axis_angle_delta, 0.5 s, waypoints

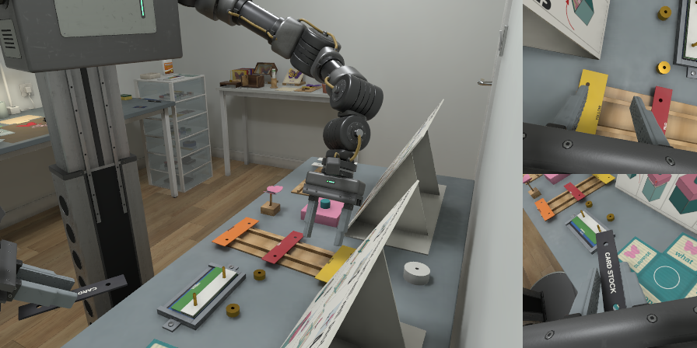R 473 -292 144, 21 76 -62, 96 -27 0, 27. L 592 151 87, 10 -46 -88, -98 -20 0, 56. Base. Camera 990 -407 487, -66 65 -37, 71 70 -3

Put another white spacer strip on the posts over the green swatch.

right position: 0.0 0.0 0.0; gripper: 2.2
left position: 2.1 3.9 -2.3; rotation: 0.97 0.19 -0.15 4.3
base: 0.0 0.0 0.0
